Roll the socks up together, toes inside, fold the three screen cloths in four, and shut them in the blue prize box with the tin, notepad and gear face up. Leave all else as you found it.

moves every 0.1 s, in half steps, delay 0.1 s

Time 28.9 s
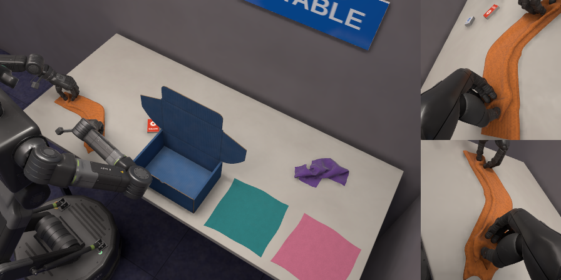C554 R386873516500600500491500600018t516530624i521563625m504562625r487563621l472565609e446833438 L349873574500600500400500500018t515470625i521437625m504438625r488437622l473435609e250813564

R500498494i500503500r500503500 L494496500t500502500i500498500m500498500r500498500l500498500
R500498494t500495500i500505500m500505500r500505500l500505500 L496498499t500505500i500495500m500495500r500494500l500495500
R501500493t500498500i500502500m500502500r500502500l500502500 L496498499t500502500i500498500m500498500r500498500l500498500
R503498494t500495500i500505500m500505500r500505500l500505500 Lt500506500i500494500m500494500r500494500l500494500
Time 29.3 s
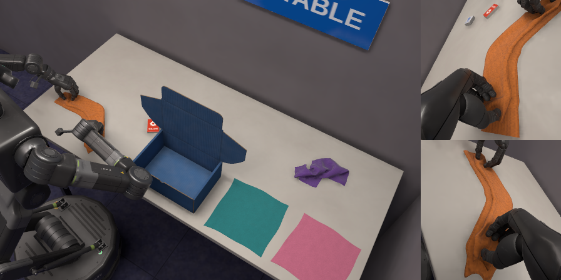C554 R386873515500600500491500600027t515526624i521568625m504568625r487569621l472570609e447833438 L348873574500600500400500500026t515474625i521433625m504433625r488432622l473430609e249811564

R503498494t500497500i500502500m500502500r500502500l500502500 L497498500t500502500i500498500m500498500r500499500l500498500
R503498494t500494500i500505500m500506500r500505500l500505500 L497498500t500506500i500494500m500494500r500495500l500494500
R501500493t500498500i500502500m500502500r500502500l500502500 L496498501t500502500i500498500m500498500r500498500l500498500
R501500493t500494500i500506500m500506500r500505500l500506500 L496498499t500506500i500494500m500494500r500494500l500494500
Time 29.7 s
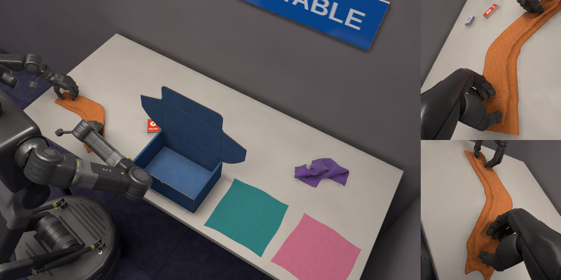C554 R386873514500600500491500600036t515521624i521572625m504572625r487573621l472575609e447833436 L347873574500600500400500500036t515478625i521428625m504428625r488428622l473425609e248810564

R501498493t500498500i500502500m500502500r500502500l500502500 L496498499t500502500i500499500m500498500r500498500l500498500
Rt500494500i500506500m500506500r500506500l500506500 L497498500t500506500i500494500m500494500r500494500l500494500
R501498496r500504500 L497496500t500505500
R501492496 L497490500
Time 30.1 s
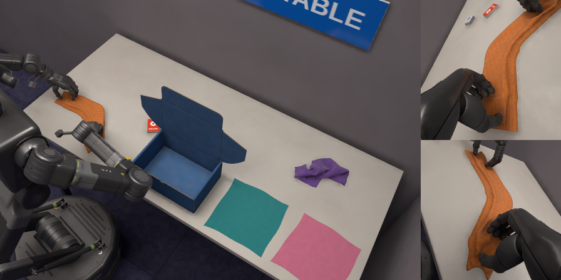C554 R386873513500600500491500600046t515517624i521577625m504578625r487578621l472580609e447833436 L346873574500600500400500500045t515483625i521423625m504422625r488422622l473420609e247808564

R501484496 L500484500i500499500
R501480499 L501480499
R501478499 L501478499
R500478500 L501478499
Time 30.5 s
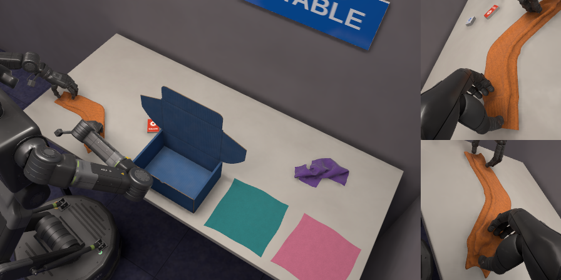C554 R386870513500600500491500600050t515515624i521579625m504580625r487580621l472582609e448832436 L346870574500600500400500501050t515486625i521421625m504420625r488420622l473418609e247806564

R500480500 L501480499
R501488499 L501488499
L501494499
hold
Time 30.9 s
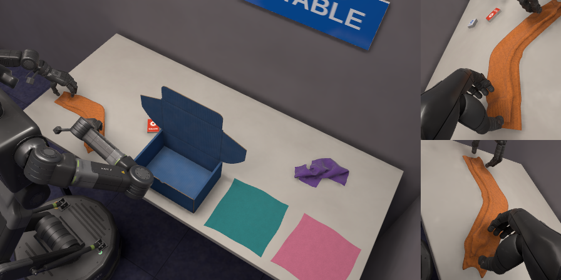C554 R386867513500600500491500600050t515515624i521579625m504580625r487580621l472582609e448831437 L346867574500600500400500500050t515486625i521421625m504420625r488420622l473418609e247805564

hold
hold
R503504494501498501500t500501500i500499500m500498500r500499500l500499500 L503480500500504494500
R506508489t500502500i500498500r500498500l500497500 L503460500499508487500
R508510486504498501500t501505500m500499500 L503450500500508483500
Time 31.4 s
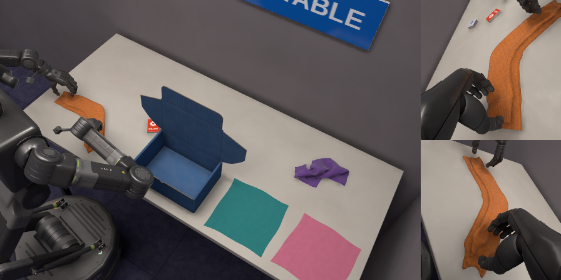C554 R386867513500600501490499599049t515515624i521579625m504579625r487579621l472581609e448831435 L346864575503600500400503502050t515486625i521421625m504420625r488420622l473418609e245801564

R507510487t501512499i500495500m500498500r500497500l500497500 L504454499500508483500
R506510489504500501500t500501500i500499500m501500500 L504460499499508482500
R506510492503498500500t500508499i500495500m500496500r500497500l500498500 L504468499497510483500
R504510493503498500500t499497500i500499500m500497500 L504476496497510483500
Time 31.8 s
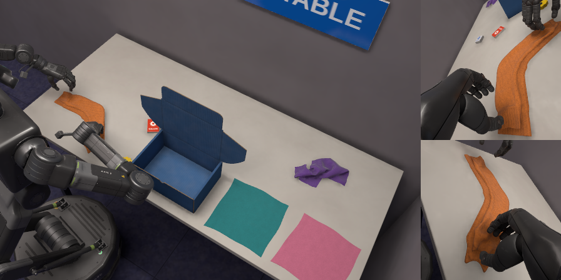C554 R387870510499600503489497599040t515522624i521576625m504577625r487576621l472578609e449831430 L347856574516599499402516508050t515486625i521421625m504420625r488420622l473418609e243791563

R504510496504500499500r500499500 L506482497497508483500
R504510496503500500500 L506488497499506487500
R503510497 L506490497500504489500
R501510499 L506492494499502490500
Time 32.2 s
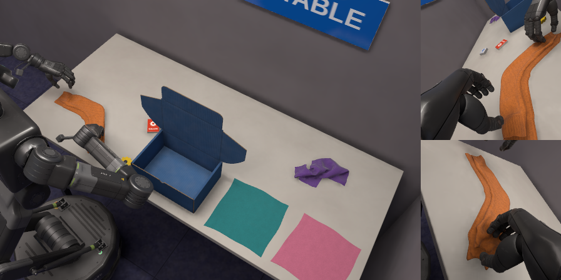C554 R388872510500600505489495599039t515520624i521574625m504574625r487575621l472577609e448832428 L348852574526597496404526513050t515486625i521421625m504420625r488420622l473418609e243787563

R500510500 L507494496499502490500
R501508499 L508496494499504490500
R501506499 L508496494499504490500
hold
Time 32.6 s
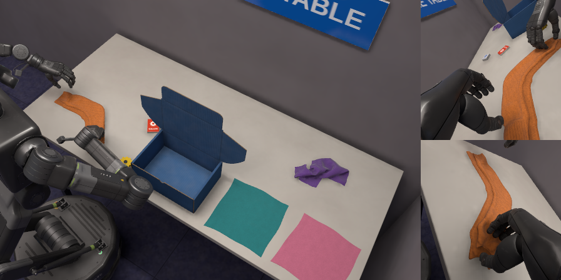C554 R388874510500600505488495599039t515520624i521574625m504574625r487575621l472577609e448833427 L350851573533594495407533515050t515486625i521421625m504420625r488420622l473418609e242787563

R501502499
hold
hold
R501502501r500496500l500496500
R501502504t501505500i500498500m500499500r500495500l500494500
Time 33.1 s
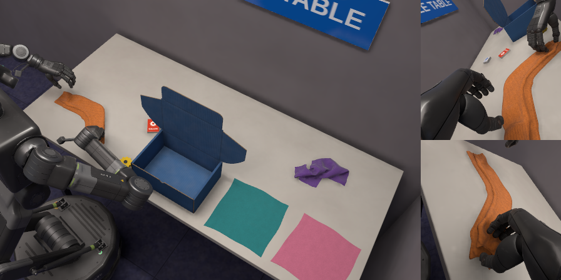C554 R388874510500600505488495599039t515520624i521574625m504574625r487574621l472576609e448833427 L350851573534594494407535515050t515486625i521421625m504420625r488420622l473418609e242787563

R501502504t500501500i500499500r500499500l501498500
R501502504t500504500i500496500m500496500r500497500l501497500
R501502504497500500500t500503501m500496501r500497500
R503502506i500497501r500495500l500495500
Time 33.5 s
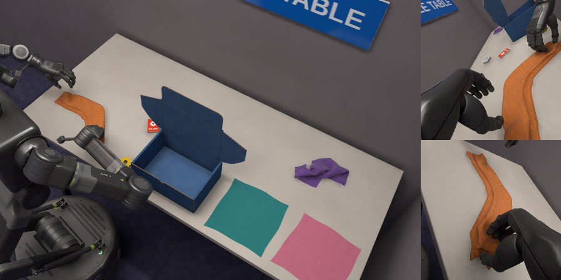C554 R388874511500600505488495599031t515523624i521570625m504570625r487569621l473571609e447833429 L350851573534594494407535515050t515486625i521421625m504420625r488420622l473418609e242787563

R501502504t500504500i500497500m500496500
R501502504t500506499i500496500m500496500r500496500l500496500
R503504503497500500500t500503499i500499500m500501500r500496500l500496500
R501502501t501508498i500497500m500499500r500496500
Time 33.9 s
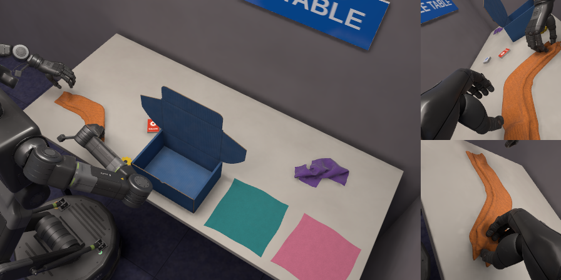C554 R387874512500600504488496599022t515528624i521566625m504565625r487564621l473566609e447833430 L350851573534594494407535515050t515486625i521421625m504420625r488420622l473418609e242787563

R501502501t501514496i500494498m500498499l500498500
Rt501516495i500493498m500497499
R501502501497500500500t501511497m500497500r500499500l500499500
Ri500496499r500499500l500498500
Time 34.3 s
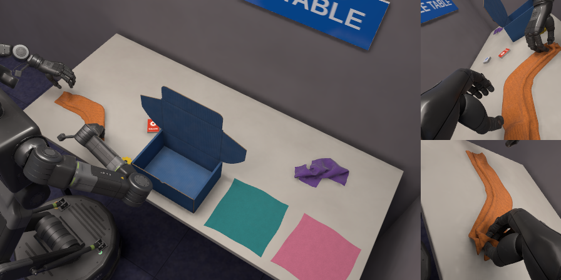C554 R387874512500600503488497599004t516543620i521560623m504563624r487562621l473564609e447833431 L350851573534594494407535515050t515486625i521421625m504420625r488420622l473418609e242787563

Rm500498500r500498500
R503502500t500503500i500496500m500498500r500498500l500498500
Rt500504499r500498500l500498500
R501502499497500500500i500495499m500498500r500498500l500498500
R501502499t500505498i500495499m500497500r500498500l500498500
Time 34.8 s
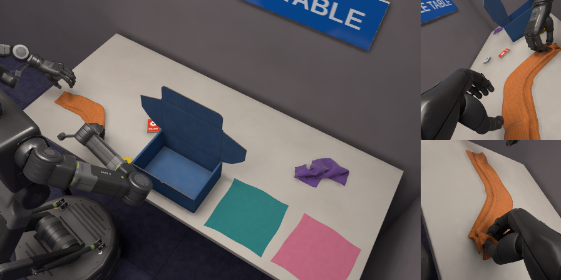C554 R387874513500600502488498599001t516544621i521559624m504561624r487559621l472561609e447833432 L350851573534594494407535515050t515486625i521421625m504420625r488420622l473418609e242787563

Rt500506498r500498500l500498500
Ri499494498r500498500
Rm500498499l500498500
hold
Rt501507498r500499500
hold
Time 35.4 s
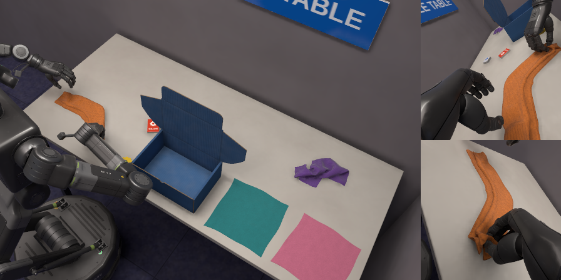C554 R387874513500600502488498599000t516544621i520559624m504558624r487556621l472558609e447833432 L350851573534594494407535515050t515486625i521421625m504420625r488420622l473418609e242787563

R503500500494500500500
R503494503484502499500i500493498m500498500
R501488507477500497500
R500484508475500497500r500499500e503476562
R501484510475500497500t501507497i500492498m501498500l500499500
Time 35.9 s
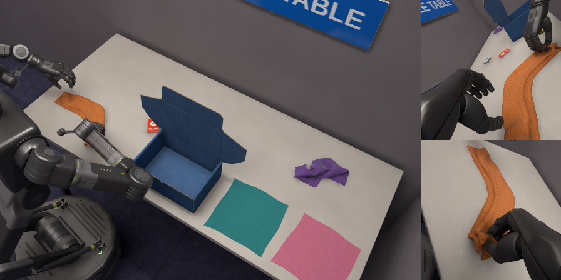C554 R387873513501600491488510599000t516544621i521559625m504558624r487556621l472558609e448830441 L350851573534594494407535515050t515486625i521421625m504420625r488420622l473418609e242787563

R501484510475500497500t501508497
R499486510475500497500r500499500l500499500
R500486511475500497500i499492497m500498499l500499500
R500488511475500497500t501509497m500497499r500499500
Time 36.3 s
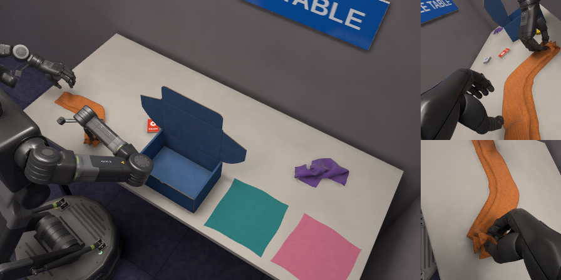C554 R387870515503596472489528595000t516544622i521558625m505557624r487555621l472557609e446826453 L350851573534594494407535515050t515486625i521421625m504420625r488420622l473418609e242787563

R499490513475500497500
R497492514477500497500
R499492516477500497500i500491497r500499500l500499500
R500492517477500497500t501509496
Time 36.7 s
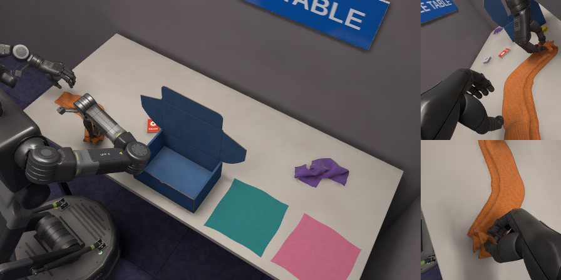C554 R387868517505590456490544589000t516544622i520559625m504556624r487554621l472556609e443823463 L350851573534594494407535515050t515486625i521421625m504420625r488420622l473418609e242787563

R499494518476500499500
R499496518476500499500
R499496518476500496500e476480550
R499500518477500497500e477472548
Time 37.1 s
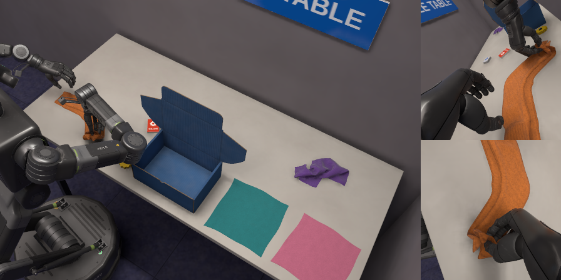C554 R387867520506580441491559580000t516544622i521558625m504556624r487553621l472555609e438821472 L350851573534594494407534515050t515486625i521421625m504420625r488420622l473418609e242787563

R499502518480500497500e479470544
R500506517482500499500e476480538
R500508517482500499500
R500512517483500497500
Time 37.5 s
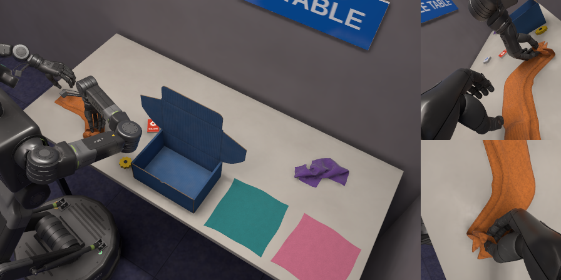C554 R386868524508571430492571570000t516544622i521558625m504556624r487553621l472555609e433816480 L350851573534594494407535515050t515486625i521421625m504420625r488420622l473418609e242787563

R499514516482500496500
R497510511486500497500
R499504504
hold
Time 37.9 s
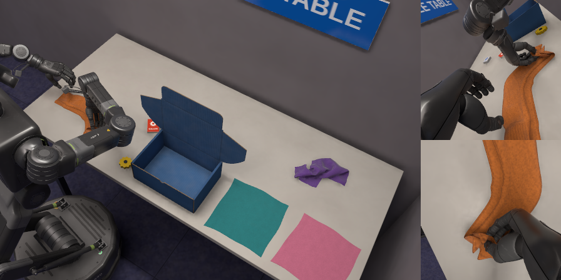C554 R386870527509562422493579561000t516544622i521558625m504556624r487553621l472555609e428816485 L350851573534594494407535515050t515486625i521421625m504420625r488420622l473418609e242787563

R503500497500500500500
hold
hold
R499496499t501508497
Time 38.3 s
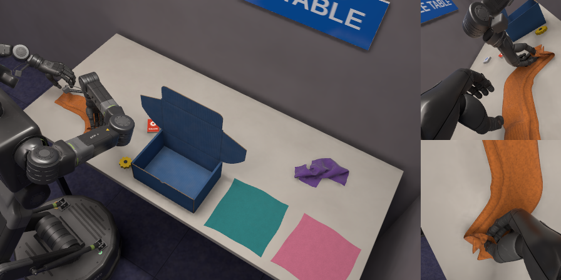C554 R386870527509562422493579561000t516544622i521558625m504556624r487553621l472555609e428816485 L350851573534594494407535515050t515486625i521421625m504420625r488420622l473418609e242787563

R500496497t501507498i500492498e501486504
R501494496t500503499i500494499m499500500r500502500l500501500
Rt499495501i500499500m500503501r500505500l500505500
R500496497t499489502i500504500m500506501r500509500l500506500
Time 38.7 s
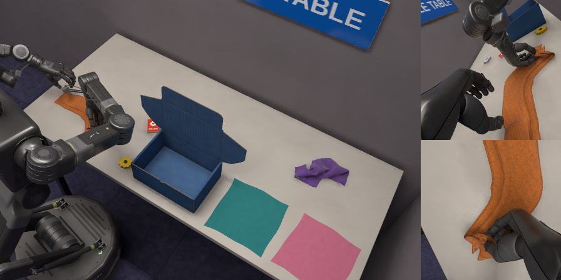C554 R386869527509562422493579561000t516543623i521557625m504556624r487554621l472556609e429815485 L350851573534594494407535515050t515486625i521421625m504420625r488420622l473418609e242787563

R500494497t499491502i500503500m500503501r500505500l500506500
Rt500489501i500507500m500506500r500507500l500508500
R501496499t500496500i500502500m500502500r500502500l500504500
R501496499t500493500i500506500m500506500r500507500l500507500
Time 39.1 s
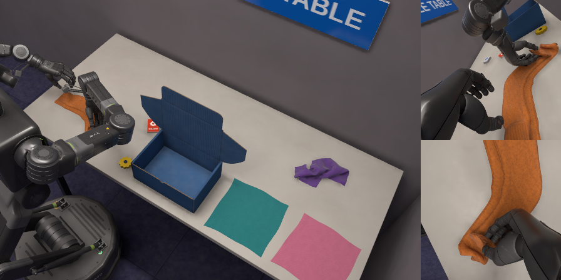C554 R386869527509562422493579561016t515531624i521562625m504562625r487563621l472565609e429814485 L350851573534594494407535515050t515486625i521421625m504420625r488420622l473418609e242787563

R500494500t500498500i500502500m500502500r500502500l500502500
R499494504501500501500t500495500i500505500m500505500r500505500l500505500
R499494513504500501500t500498500i500502500m500502500r500502500l500502500
R499496521507500501500t500496500i500504500m500504500r500504500l501504500
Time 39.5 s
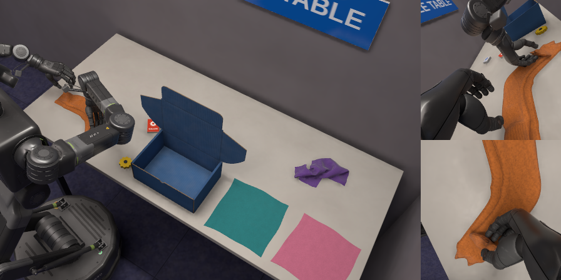C554 R386868527509562422493578562025t515527624i521567625m504567625r487567621l472570609e428814486 L350851573534594494407535515050t515486625i521421625m504420625r488420622l473418609e242787563

R497494528508500500500e489482517
R497494528507500501500t500496500i500504500m500504500r500504500l500504500e490478518
R497492523508500500500r500502500l500502500e494486511
R500492511513500501500t500496500i500504500m500504500r500503500l500503500
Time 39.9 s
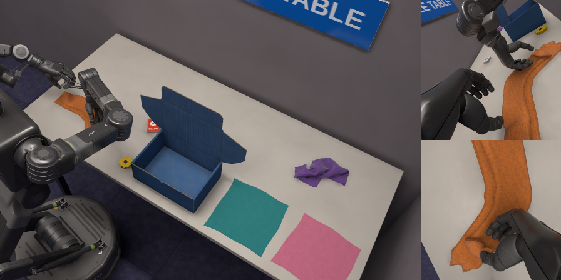C554 R385867533508566425492575565033t515523624i521571625m504571625r487572621l473574609e427811488 L350851573534594494407534515050t515486625i521421625m504420625r488420622l473418609e242787563

R500486503520500503500m500502500
R501482499525500503500t500496500i500503500m500503500r500504500l500504500
R500478497525500503500
R501474499525500503500t500497500i500503500m500504500r500504500l500504500
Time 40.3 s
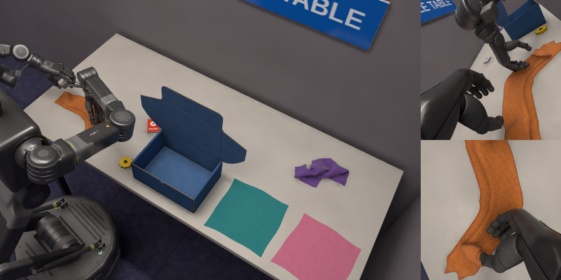C554 R385865535507576436491565576041t515519624i521575625m504574625r487575622l473577609e432810484 L350851573534594494407535515050t515486625i521421625m504420625r488420622l473418609e242787563

R501472499523500503500r500502500l500502500
R500470497523500503500t500496500i500504500m500504500r500503500l500503500
R501470496523500503500
R500480497516500501500
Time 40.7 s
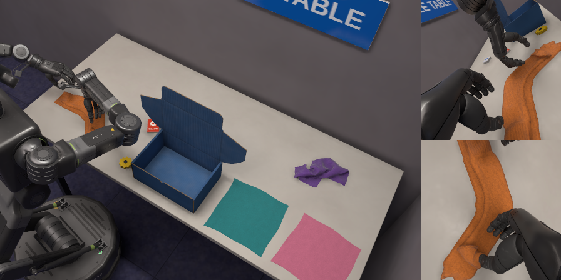C554 R385860536506586449490551585048t514516624i521578625m504579625r487579622l472581609e438809479 L350851573534594494407535515050t515486625i521421625m504420625r488420622l473418609e242787563

R500492497
hold
hold
hold
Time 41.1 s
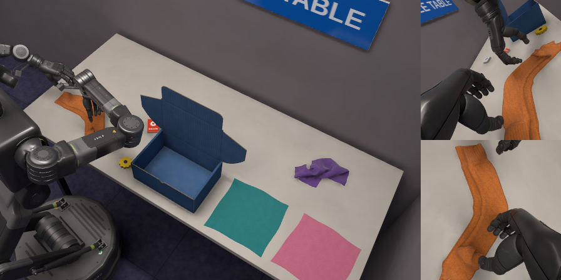C554 R385858536506588453490547588050t514514624i521579625m504580625r487579621l473581609e438809478 L350851573534594494407535515050t515486625i521421625m504420625r488420622l473418609e242787563

R504498470510500501500t501503500i499499500r500498500l500498500
R508500443520502503500t501508500i499497500m500498500r500496500l500496500
R511502432524502504500t500504500i500496500m500495500
R508504435524502504500t500504500i500498500m500498500r500496500l500496500
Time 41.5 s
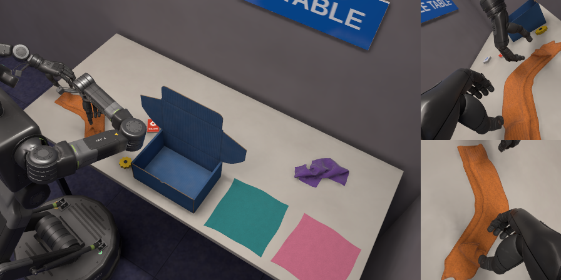C554 R386859529504592461490539592044t515519624i521577625m504579625r487577622l472579609e445811469 L350851573534594494407535515050t515486625i521421625m504420625r488420622l473418609e242787563

R507508442524502501500t500501500i500498500m500499500r500498500l500499500
R506510449524504501500t500503500i500495500m500495500r500496500l500496500
R504512456523504503500t500503500m500495500
R503514460523502503500t500503500i500495500m500495500r500497500l500496500e517516438
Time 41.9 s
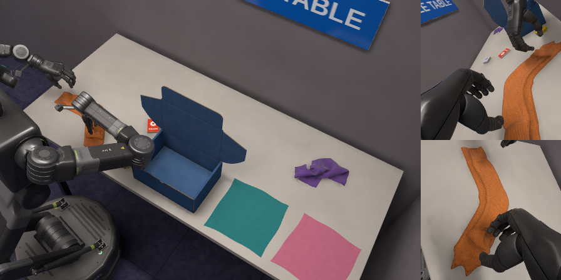C554 R387861518502598478492522597037t515521624i521573625m504574625r487573622l472575609e451816454 L350851573534594494407535515050t515486625i521421625m504420625r488420622l473418609e242787563

R503518466518500501500t500503500i500498500m500499500
R504524470516500501500t500508498i500496499m500498499r500498500
R504530476513500501500t499500500i500499500m500499500 L501500499
R503536477513500501500t500503500i500497500m500498500l500499500
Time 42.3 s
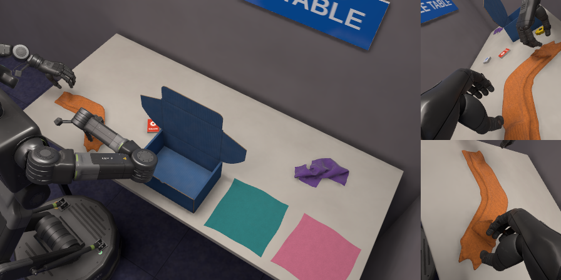C554 R388865513501600491492509599027t515527623i521568625m504570625r487570621l472572609e453820443 L350851573534594494407535515050t515486625i521421625m504420625r488420622l473418609e242787563

R503534483513500501500t500498501i500500501
R503530489511500500500t500502500i500499500
R501524493507500501500t500498500i500501500
R500518497
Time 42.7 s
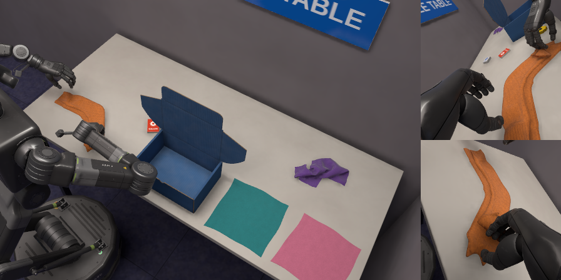C554 R388872510500600499492501600027t515527624i521568625m504569625r487569621l472571609e452825435 L350851573534594494407535515050t515486625i521421625m504420625r488420622l473418609e242787563

R501512499
R501508499
R501504499
hold
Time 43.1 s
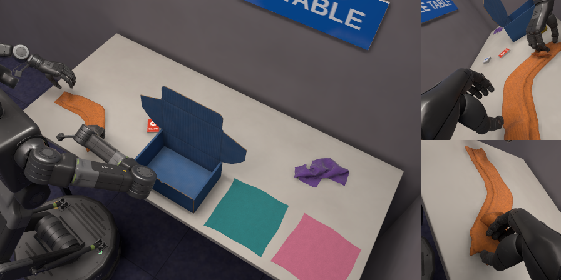C554 R388874510500600500492500600029t515525624i521568625m504569625r487569621l472571609e451826435 L350851573534594494407535515050t515486625i521421625m504420625r488420622l473418609e242787563

hold
R501502499
R503502500r500495500l500496500
R503502503t501505499i500498499m500499500r500494500l500494500
R501502504t500501500i500499500r500499500l500498500
R501502504t500503501i500497501m500496501r500496500l500496500
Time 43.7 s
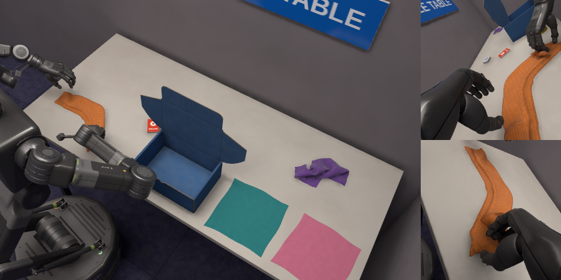C554 R388874510500600500492500600025t515527624i521567625m504567625r487565622l472567609e451826435 L350851573534594494407535515050t515486625i521421625m504420625r488420622l473418609e242787563

Rt500502501
R503502503t500504501i500497501m500496501r500495500l500495500
Rt500506500i500495500m500495500r500497500
R501504501t500502500i500499500m500499500r500496500l500496500
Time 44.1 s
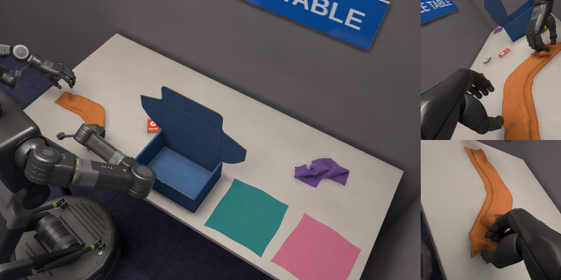C554 R388874511500600500492500600018t515530625i521562626m504563625r487561622l472563609e451826436 L350851573534594494407535515050t515486625i521421625m504420625r488420622l473418609e242787563

Rt500507498i500496499m500498499r500495500l500495500
Rt501511497i500494498m500497499r500495500
R501502499t501512496i500494498
hold
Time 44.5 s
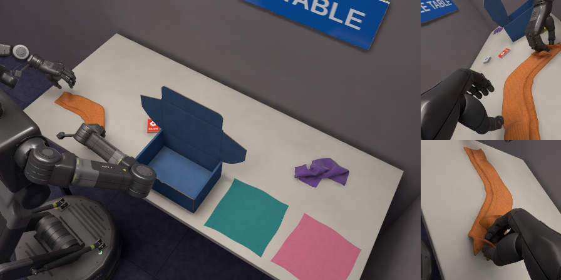C554 R388874512500600500492500600004t516539623i521557624m504559624r487555622l472558610e451826436 L350851573534594494407535515050t515486625i521421625m504420625r488420622l473418609e242787563

Rm500499500l501499500
Rt500504499
hold
hold
Rt500505498i500496499m500499500
Rr500499500l500499500
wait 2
R503492503490500499500m500499500
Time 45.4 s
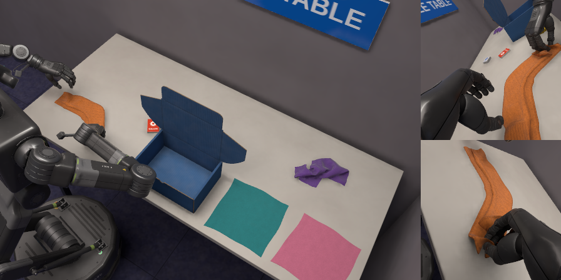C554 R388874512500600500492500600002t516541622i521556624m504558624r487554622l473556609e451826436 L350851573534594494407535515050t515486625i521421625m504420625r488420622l473418609e242787563

R501482507482500499500
R500476511476500499500
R500476511476500499500
R501478513475500497500
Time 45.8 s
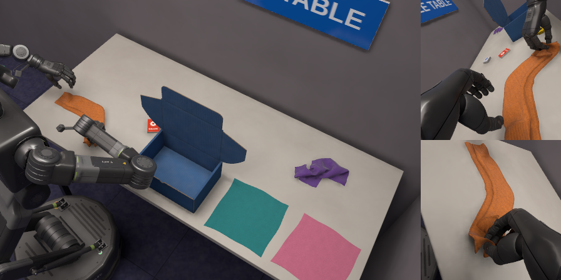C554 R388871513501599485492515599001t516541622i521556624m504557624r487554622l473556609e451822446 L350851573534594494407535515050t515486625i521421625m504420625r488420622l473418609e242787563

R500480514475500497500
R499482518475500497500e490472561
R499486521473500499500e487470561
R500488525473500499500e482476561
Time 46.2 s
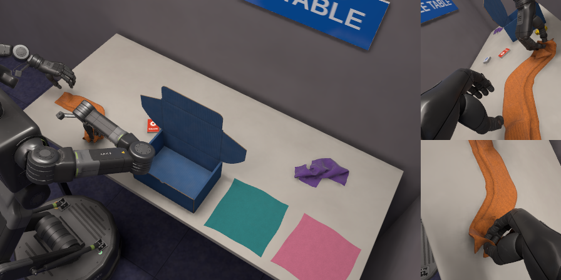C554 R387867516503594467492533594001t515541622i521556624m504557624r487554622l473556609e449816458 L350851573534594494407535515050t515486625i521421625m504420625r488420622l473418609e242787563

R499488530473500499500
R497492531473500499500
R499494533475500497500
R499500530477500497500
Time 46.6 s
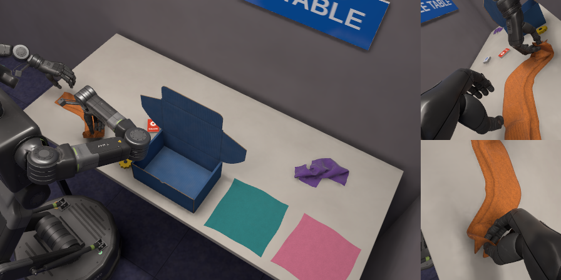C554 R387866522504586449493551586001t515541622i521556624m504557624r487554622l473556609e444813470 L350851573534594494407534515050t515486625i521421625m504420625r488420622l473418609e242787563

R499504527482500499500
R499510524484500499500
R499514524487500499500
R499518524484500499500
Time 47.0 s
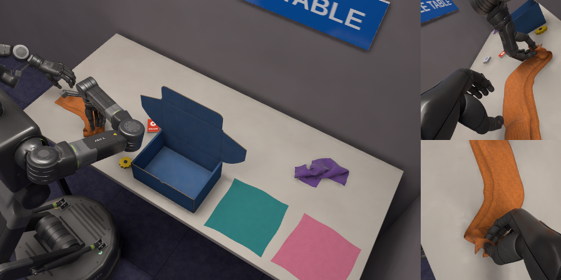C554 R386867527505579439494561579001t515541622i521556624m504557624r487554622l473556609e438813478 L350851573534594494407534515050t515486625i521421625m504420625r488420622l473418609e242787563

R499520521486500500500
R499514513490500499500
hold
hold
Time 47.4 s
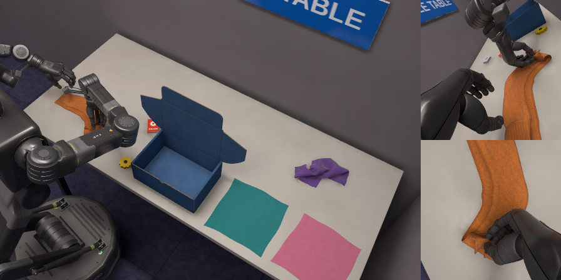C554 R386870530505574433494567574001t515541622i521556624m504557624r487554622l473556609e433813482 L350851573534594494407535515050t515486625i521421625m504420625r488420622l473418609e242787563

hold
hold
R501498499501500501500
R501498501510500501500
R500498503516500501500t501505499
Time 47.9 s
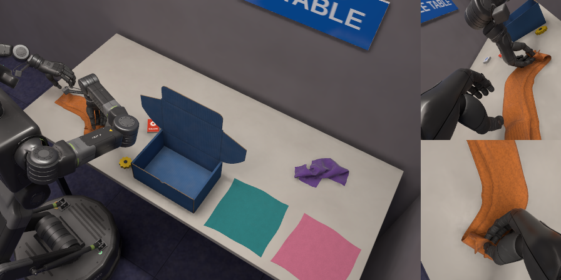C554 R386870530505575434494567574001t515541622i521556624m504557624r487554622l473556609e434813481 L350851573534594494407535515050t515486625i521421625m504420625r488420622l473418609e242787563

R500500503521500501500t501502500i500498500r500502500l500502500
R500500503521500501500t500496501i500503500m500503500r500506500l500506500
R500498503521500501500t500491502i500506501m500505501r500509500
R500498503520500503500i500505501m500504501r500506500l500506500
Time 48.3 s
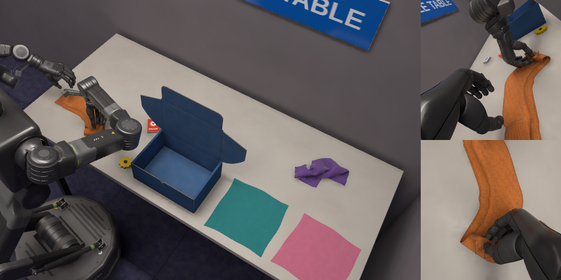C554 R386871532505583445493555583005t515539623i521558624m504559624r487557622l473559609e437814477 L350851573534594494407535515050t515486625i521421625m504420625r488420622l473418609e242787563

R500498503520500503500t500490501i500506501m500506501r500507500l500507500
R500500503521500501500t500496500i500502500m500502500r500502500l500504500
R500498503524500501500t500495500i500505500m500505500r500505500l500506500
R501498501524500501500t500499500i500502500m500501500r500502500l500502500
